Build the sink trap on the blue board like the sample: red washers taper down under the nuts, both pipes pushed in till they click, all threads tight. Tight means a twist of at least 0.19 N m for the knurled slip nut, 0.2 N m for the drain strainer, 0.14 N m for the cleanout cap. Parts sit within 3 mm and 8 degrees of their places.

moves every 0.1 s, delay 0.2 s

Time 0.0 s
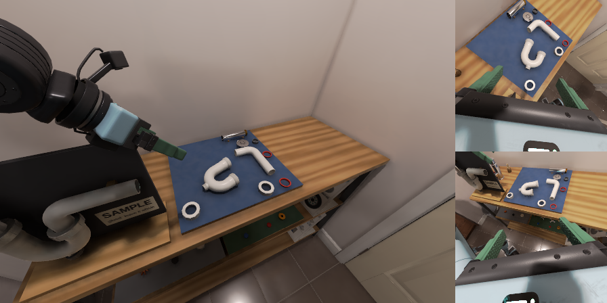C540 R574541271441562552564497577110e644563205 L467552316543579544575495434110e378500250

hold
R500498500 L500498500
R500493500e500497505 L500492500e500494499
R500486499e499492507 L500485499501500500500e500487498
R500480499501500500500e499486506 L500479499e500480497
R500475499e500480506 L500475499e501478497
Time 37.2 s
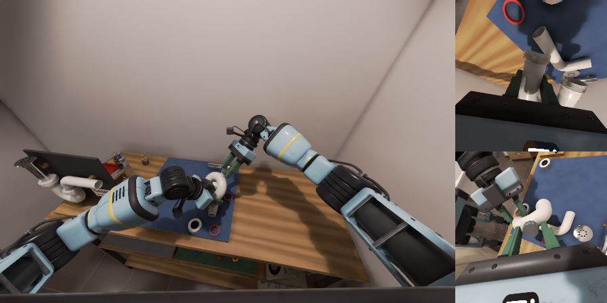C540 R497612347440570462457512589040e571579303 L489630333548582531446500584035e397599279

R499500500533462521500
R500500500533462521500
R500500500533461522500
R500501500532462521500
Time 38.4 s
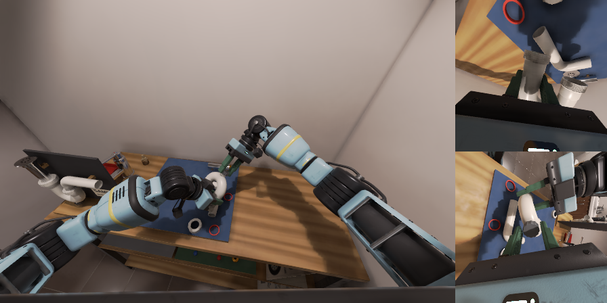C540 R497612347440570462435429473032e569580302 L489630333548582531446500584035e397599279

R500500500498502498500
R500500500487516491500
R500500499474530483500
R500501499468537479500
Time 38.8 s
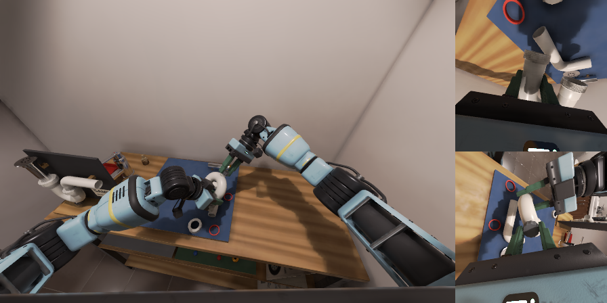C540 R497612347440570462434430474031e569580302 L489630333548582531446500584035e397599279

R500500500467538479500
R500500500467538478500
R500500500467537478500
R500500499467537479500
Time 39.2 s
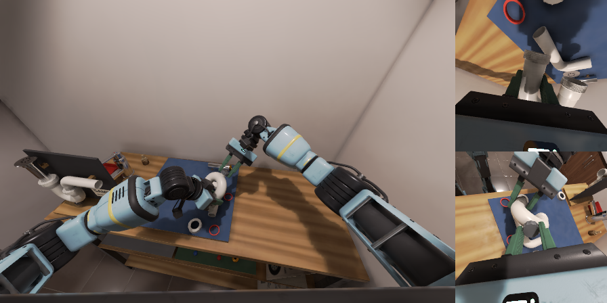C540 R497612347440570462421454540031e570580302 L489630333549582531446501584035e397599279

R500500499467538479500 L500500500501501501500
R500499499466538478500
R500500499466537478500
R500500499466537479500
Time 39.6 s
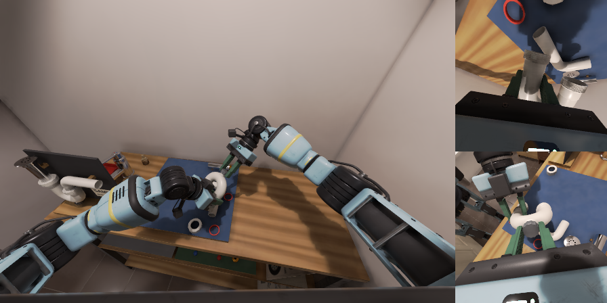C540 R497613347439570463454507589031e571579302 L489630333548582531446501584035e397599279

R500500500466538479500
R500499500466538479500e497500500 L501500500502502500500
R500499499466537479500
R499500499466537479500 L500500499
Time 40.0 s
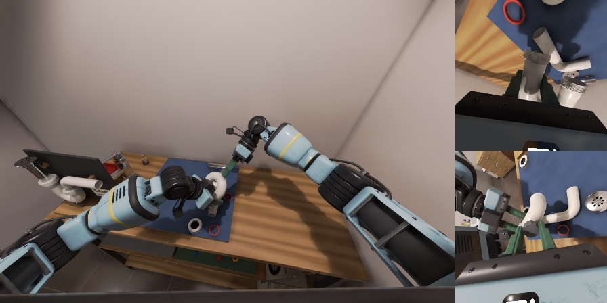C540 R497613347440571463517557581031e572577303 L489630333548582530446501584035e397599280

R499500500467538479500
R499500500467538479500
R500500500467538479500
R500500500467538479500
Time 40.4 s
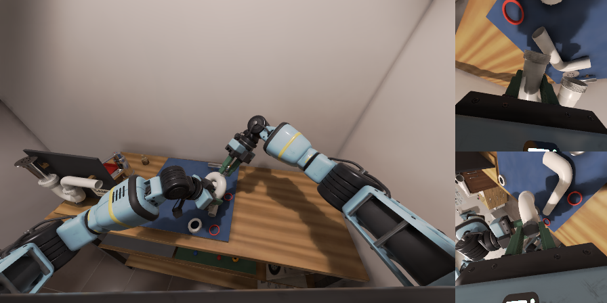C540 R497613347441571462569569521031e571577303 L489631333548582531446500584035e397599279

R500500500467538479500
R500500500467538479500
R500500500467538478500
R500500500467538478500
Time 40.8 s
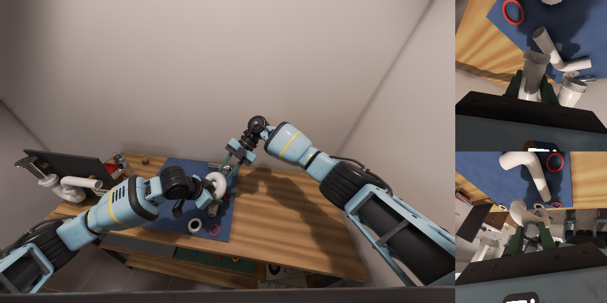C540 R497613347440570462577538448031e572576303 L489631333548582530446500584035e397599279

R500501500467538478500
R500501500467537478500
R500500500467537478500
R500500500466538478500
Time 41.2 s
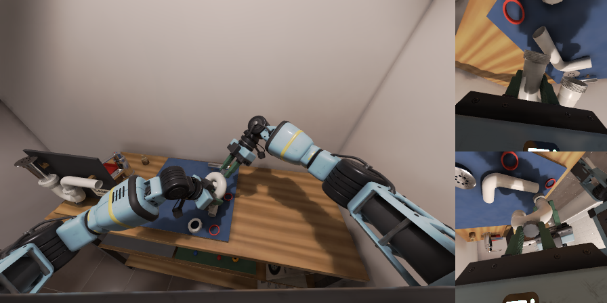C540 R497613347440570463536482408031e573574304 L489631333549582530446500584035e397599279

R500500499469535480500
R501500499480521488500
R500500499492507496500
hold
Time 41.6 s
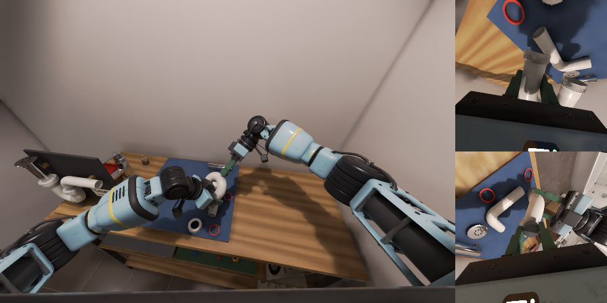C540 R497613347440571463473438426031e574572304 L489630333548582530446500584035e397599279

hold
R500500500500499500510
R500500500500499500509
hold
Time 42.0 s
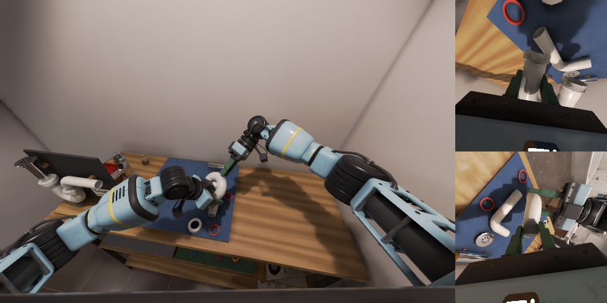C540 R497613347440571462466435432031e574571304 L489630333548582530447500585035e397599279

R500500499
R500500499502497502500 L500500500500499500500
R500500500513484509500
R500500500525470517500
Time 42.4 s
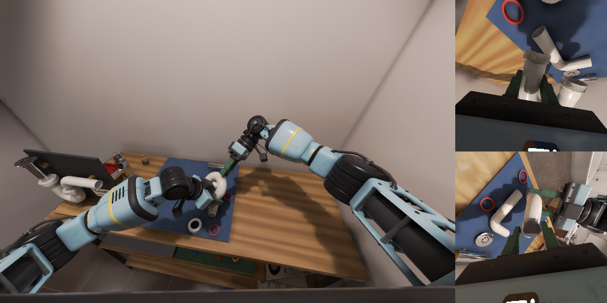C540 R497613347440571462466435432041e573571304 L489630333549582531447499585035e397599279

R500500500531464521500 L500500500499500500500
R500500500533462522500
R500500500533462522500
R500500500533462521500
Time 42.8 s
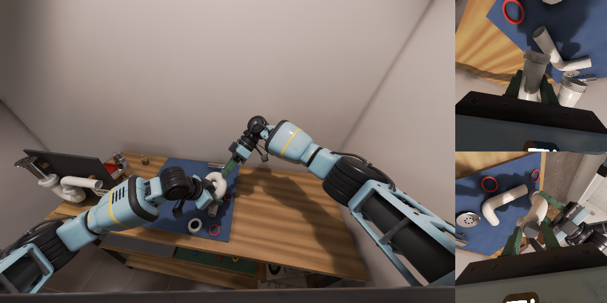C540 R497613347440570462508458410040e573573304 L489631333548582531446500584035e397599279

R500500500533462521500
R500499500533462522500
R500500500533462521500
R500500500533462521500
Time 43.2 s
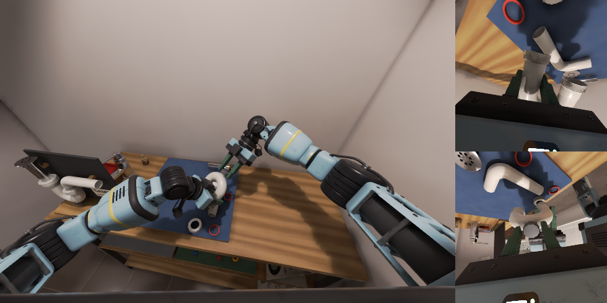C540 R497613347440570462564514425040e572575304 L489630333548582531446500584035e397599279

R500500500533462522500
R500501500533462522500
R500500500532462521500
R500500500532462521500
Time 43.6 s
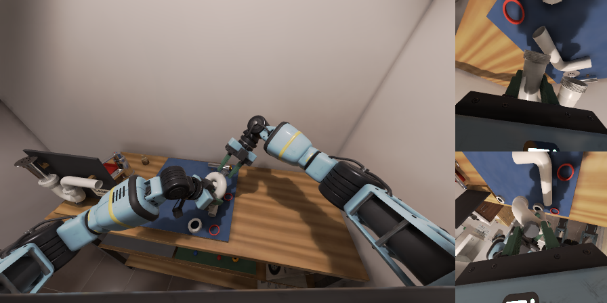C540 R497613347440570462579561488040e572576303 L489630333548582531446500584035e397599279

R500500500533462522500
R500500500533462522500
R500500500533462521500
R500500500533462521500
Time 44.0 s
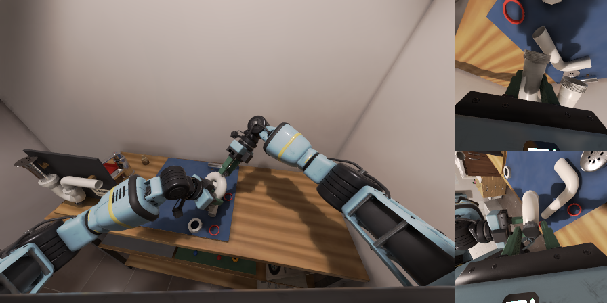C540 R497613347440570461550570551040e571577303 L489630333548582531446500584035e397599279

R500500500533462522500
R500500500532462522500
R500500500533462521500
R500500500533462521500
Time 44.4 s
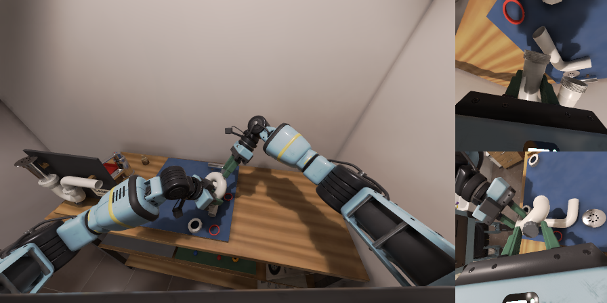C540 R497613347440571462488539591040e571578303 L489630333548582531446500584035e397599279

R500500500532462521500
R500500500532462521500
R500500500533462522500
R500500500533462522500
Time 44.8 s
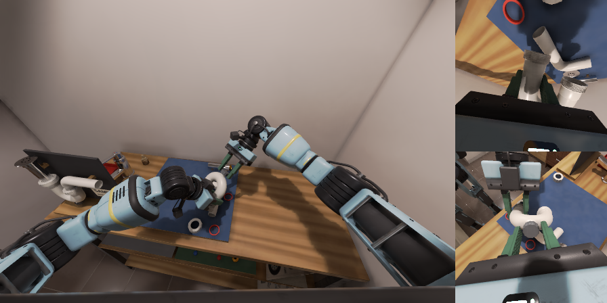C540 R497613347440570462429476567040e570579302 L489630333548582531446500584035e397599279

R500500500533462521500
R500500500531464520500
R500500500519478512500
R500500500506492504500
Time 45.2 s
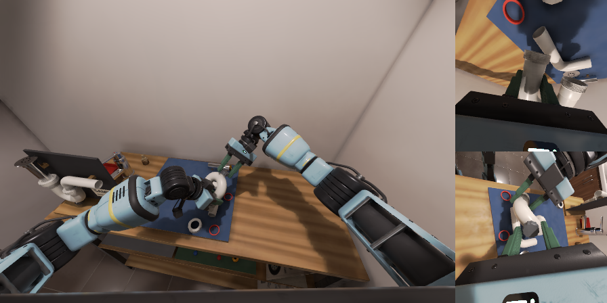C540 R497613347440570462422438508040e569580302 L489630333548582531446500584035e397599279

hold
hold
R500500500500501500460
hold
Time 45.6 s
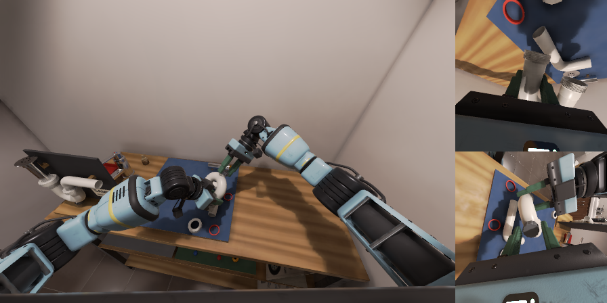C540 R497613347440570461435429472040e569580302 L489630333548582531446500584035e397599279

hold
hold
R500500500498502498500
R500500500486516491500
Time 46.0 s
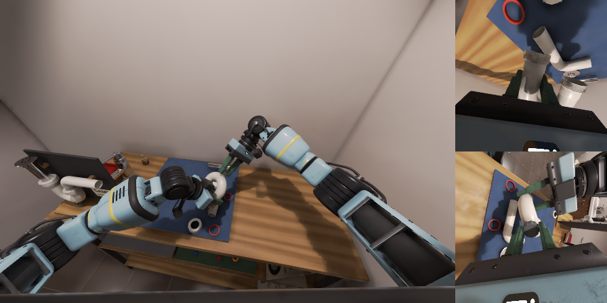C540 R497613347440570462435429473031e569580302 L489630333548582531446500584035e397599279

R500500500474530483500
R500500500468537479500
R500500500467538478500
R500500499467538479500
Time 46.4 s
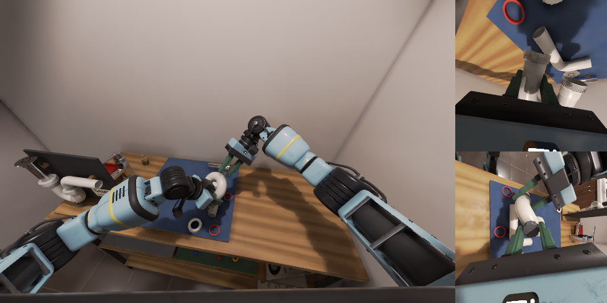C540 R497613347440570462423436503031e569580302 L489630333549582531446500584035e397599279

R500500499467538479500
R500500500467537479500
R500500500467537478500
R500500499466538478500
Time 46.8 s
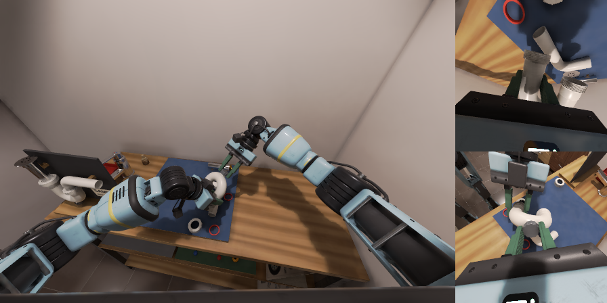C540 R497613347440570462428472563031e571579302 L489630333549582531446501584035e397599279

R500500499466538478500
R500499499466537479500e498500500 L500500500502501501500
R500499500467537479500
R500500500466538479500
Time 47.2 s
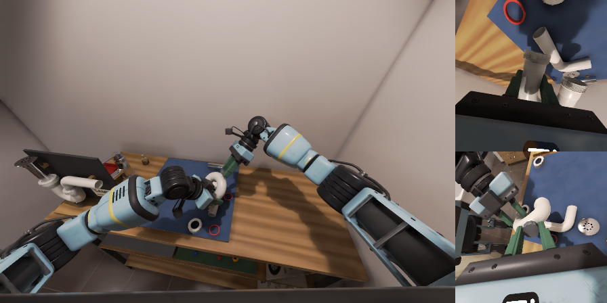C540 R497613347440571463484535592031e571578303 L489630333548582530446501584035e397599279

R500499500466538479500
R500500500466538479500
R500500500466538479500
R500500500467538479500
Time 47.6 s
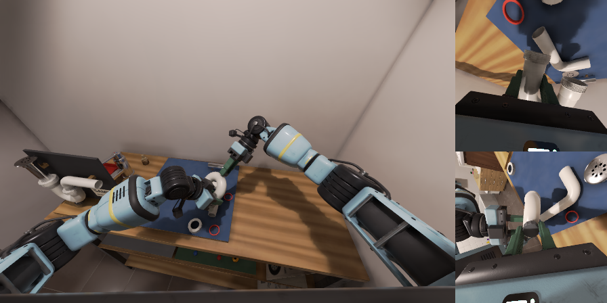C540 R497613347440571462546569556031e571578303 L489630333548582531446500584035e397599280

R500499500467538479500
R500499500467538479500
R500500500467538479500
R500500500467538479500
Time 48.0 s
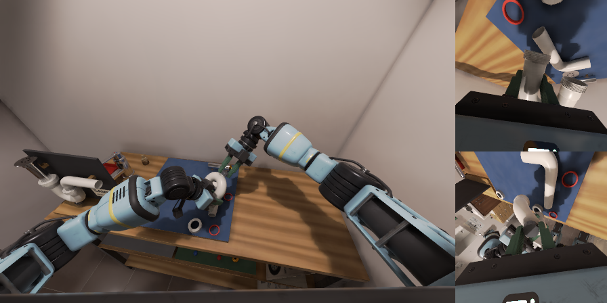C540 R497613347440571462579558483031e572576303 L489630333548582531446500584035e397599279

R500500500467538478500
R500500500466538478500
R500500500467538479500 L500499500
R500500500467538479500
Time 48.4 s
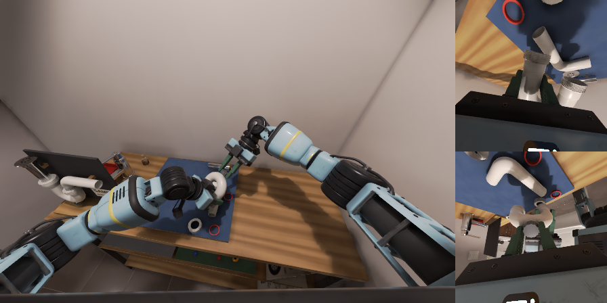C540 R497613347440570462567518428031e573575304 L489631333548582531446500584035e397599279

R500500500466538478500 L500499500501501500500
R500500500466538478500
R500500500469535480500
R500500499480521488500
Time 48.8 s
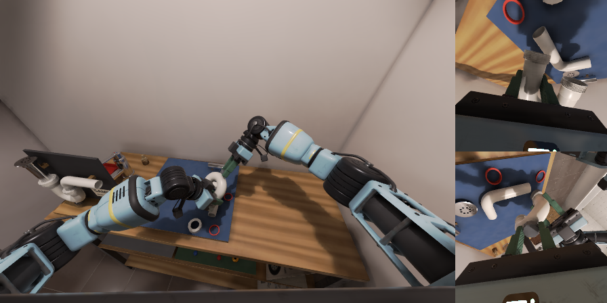C540 R496613347440570462504456410031e573573304 L489630333548582531446500584035e397599279

hold
hold
R500500499499500500500
hold
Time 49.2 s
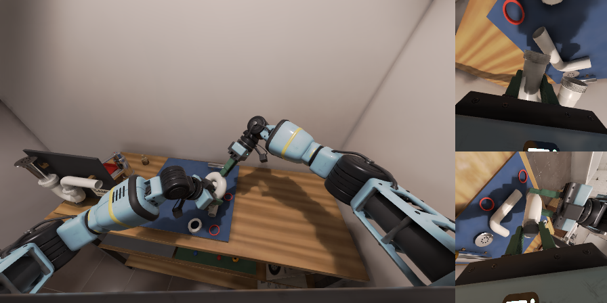C540 R497613347440571462466435432031e574571304 L489630333548582531446500584035e397599280

hold
R500500500500499500510
R500500500500499500509
hold
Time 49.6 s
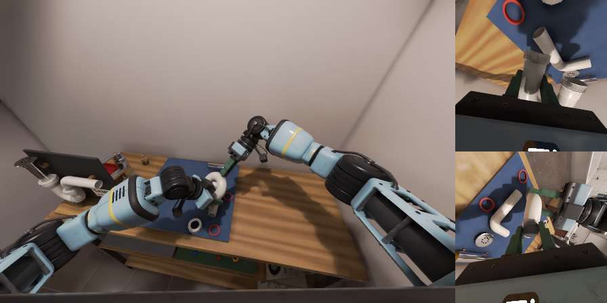C540 R497613347440571463466435432031e574571304 L489630333548582531446500584035e397599280

hold
R500500500502497502500
R500500500513484509500
R500500500525470517500
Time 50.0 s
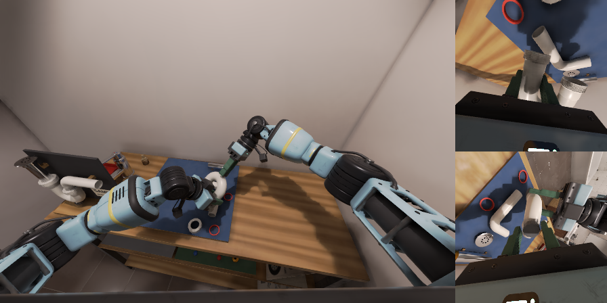C540 R497613347440571462466435432040e573571304 L489630333548582531447499585035e397599279

R500500500531463521500 L500500500
R500500499533462521500 L500500500499499500500
R500500500533462522500
R500500500533462522500
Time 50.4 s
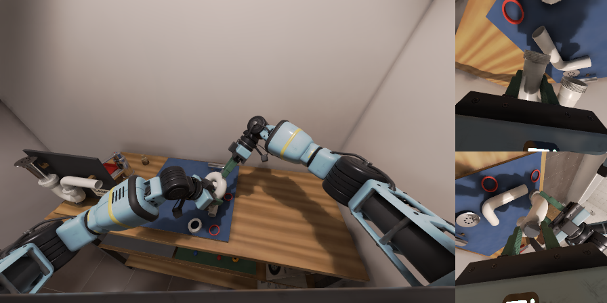C540 R497613347440570461509458410040e572573304 L489630333548582531447499585035e397599279

R500500500533462521500
R500500500533462521500
R500500500533462522500
R500500500533462522500
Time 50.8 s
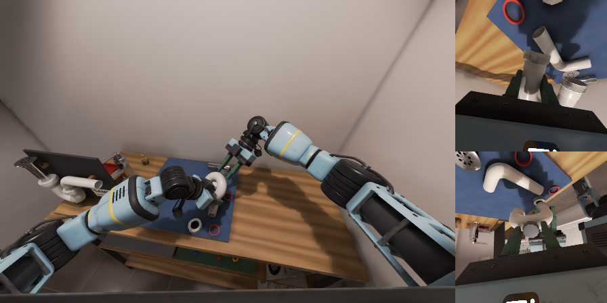C540 R497613347440570462564513425040e572574304 L489630333548582531446500584035e397599280

R500500500533462521500
R500500500533462521500
R500500500532462522500
R500500500532462522500
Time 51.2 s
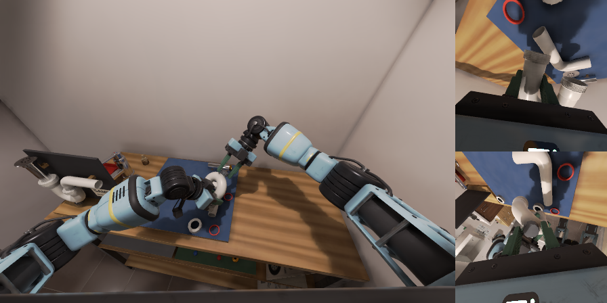C540 R497613347440571462579560488040e572576303 L489630333548582531446500584035e397599280

R500500500533462521500
R500500500533462521500
R500500500533462522500
R500500500532462522500
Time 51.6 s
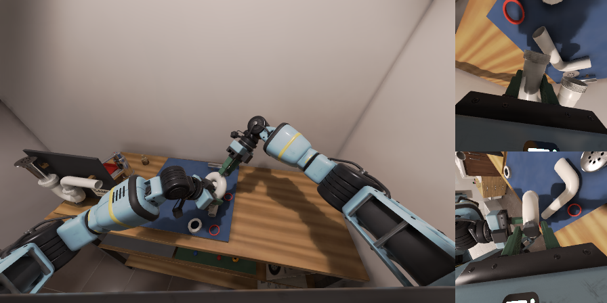C540 R497613347440570462543568559040e571577303 L489630333548582531446500584035e397599279

R500500500532462521500
R500500500533462521500
R500500500533462522500
R500500500533462522500
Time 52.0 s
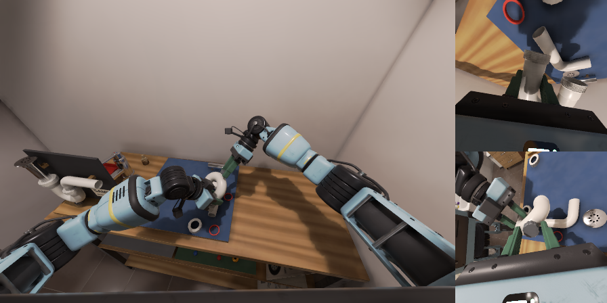C540 R497613347440570461480533592040e570578303 L489630333548582531446500584035e397599280

R500500500533462521500
R500500500533462521500
R500500500532462521500
R500500500532462522500
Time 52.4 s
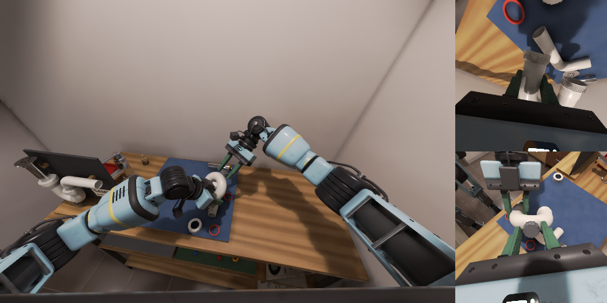C540 R497613347440570462434483573040e570579302 L489630333548582531446500584035e397599280

R500500500533462522500
R500501500531465520500
R500500500519478512500
R500500500507492504500
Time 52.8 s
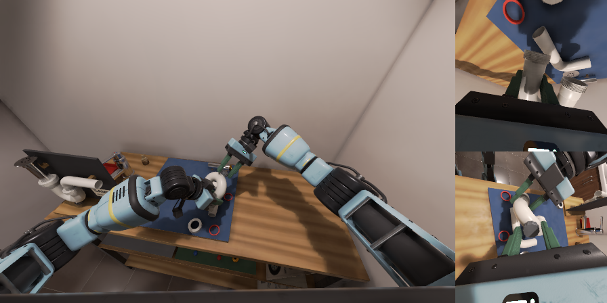C540 R497613347440570462425434499040e570580302 L489630333548582531446500584035e397599280

hold
hold
R500500500500500500460
hold
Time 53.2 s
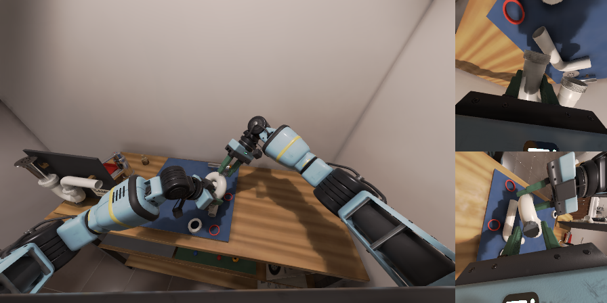C540 R497613347440570462435429473040e569581302 L489630333548582531446500584035e397599280

hold
hold
R500500500498502498500
R500500500487515491500
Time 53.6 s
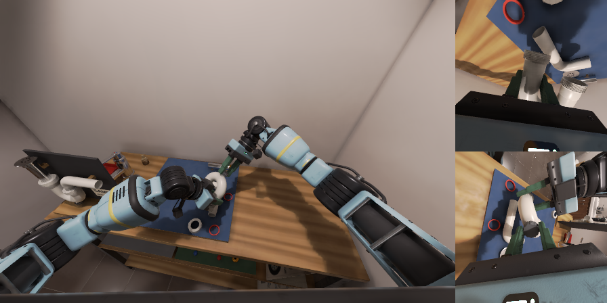C540 R497613347440570462435429473031e569581302 L489630333548582531446500584035e397599280

R500500500475528484500
R500500500470534481500
R500500500470535480500
R500500500470535480500 L500500500501501500500
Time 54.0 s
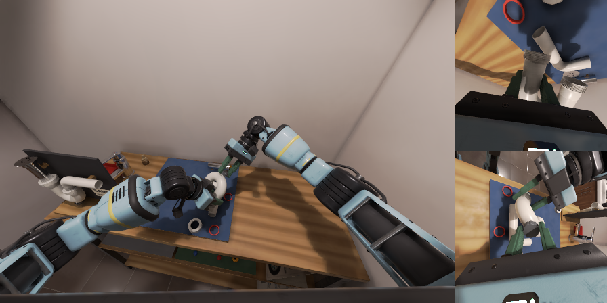C540 R496613347440570462424435501031e569580302 L489630333548582531446500584035e397599279

R500500499469536480500
R500500500469535480500
R500500500469535480500e498500500
R500500500469535480500
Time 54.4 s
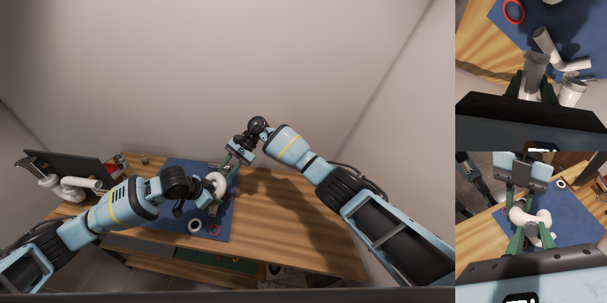C540 R496613347440571462429474565031e570579302 L489630333548582531446500584035e397599279

R500500499469535480500
R501499499468535480500
R501499499468535480500
R500500500469535480500
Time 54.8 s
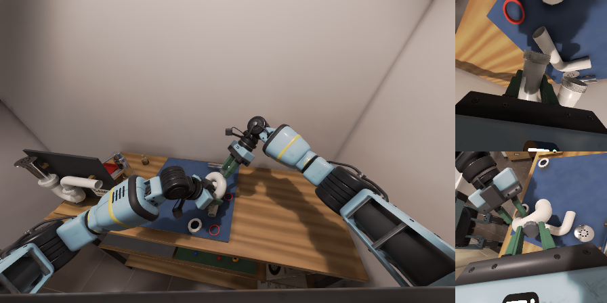C540 R496613347440571463473527593031e570579302 L489630333548582530446501584035e397599279

R500500500470534481500
R500500499475528484500
R500499499482520489500
R500499500489511494500 L500499500502500500500
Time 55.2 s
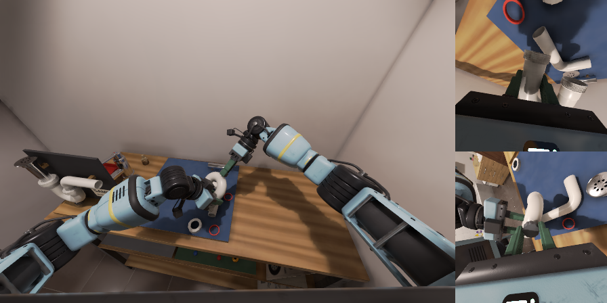C540 R496613347440571463533564569031e571578303 L489630333548582530446501584035e397599280

hold
R500500500
hold
hold
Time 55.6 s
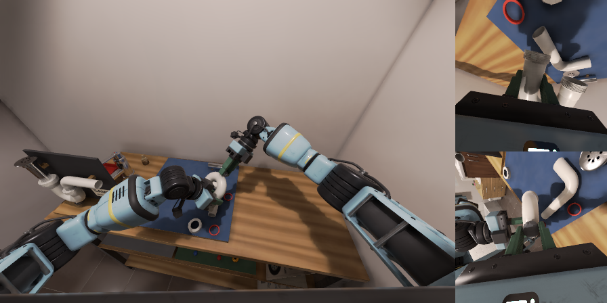C540 R496613347440571462551570550031e571577303 L489630333548582530446500584035e397599280

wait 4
B500502502
B501506509
B503513519
B504520529
B504527536
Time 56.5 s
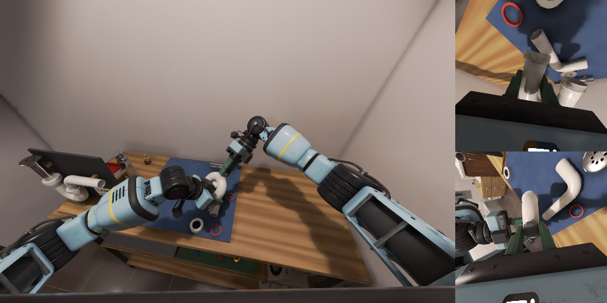C540 R496613347440571462551570550031e572578302 L489630333548582531446500584035e397599280

B505531542
B505533546
L500500500 B505533547
B505532545
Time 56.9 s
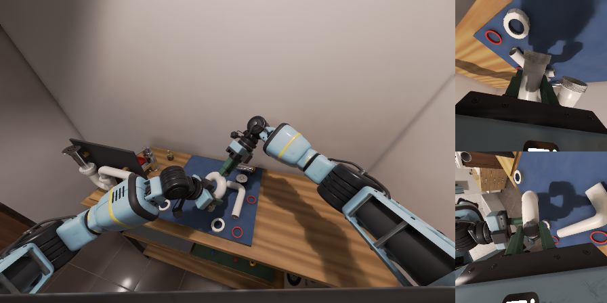C540 R496613347440571462551570550031e574577301 L489630333548582531446500584035e400599281

B505530542
B504526537
B503521529
B502514520
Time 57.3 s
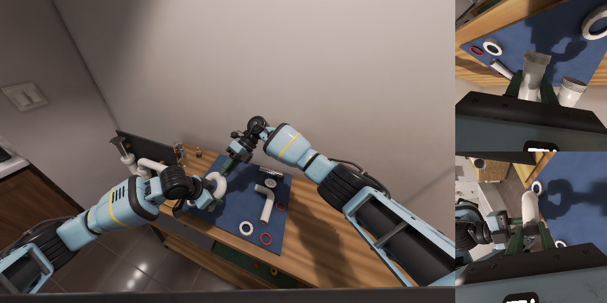C540 R497613347441571462551570550031e571577303 L489630333548582531446500584035e397599279

B501507510
hold
hold
hold
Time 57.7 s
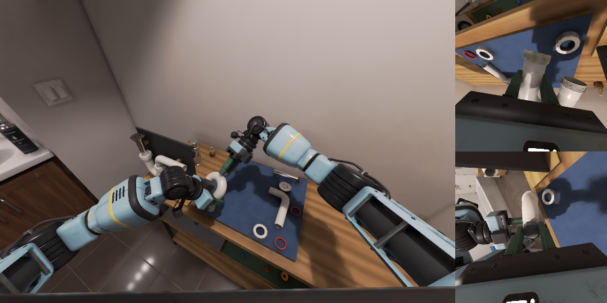C540 R497613347441571462551570550031e572577303 L489630333548582531446500584035e397599279

hold
hold
hold
hold
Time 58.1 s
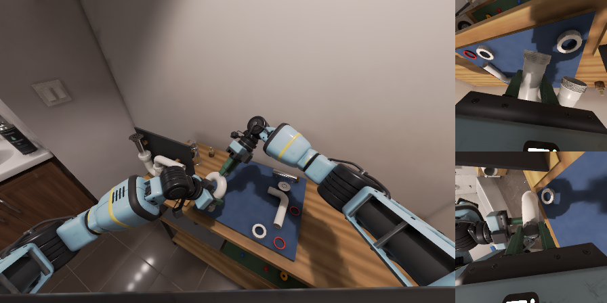C540 R497613347440571462551570550031e571577303 L489630333548582531446500584035e397599279

R500500500500500500527
hold
hold
hold
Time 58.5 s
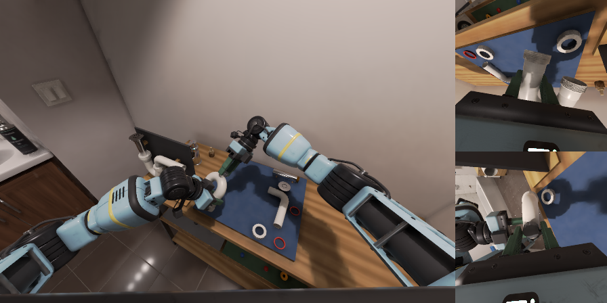C540 R496613347441571462551570550045e571577303 L489630333548582531447499584035e397599279

L500500500499500500500
R505495502
R511487507
R517483508502500500500 L500499500505505502500
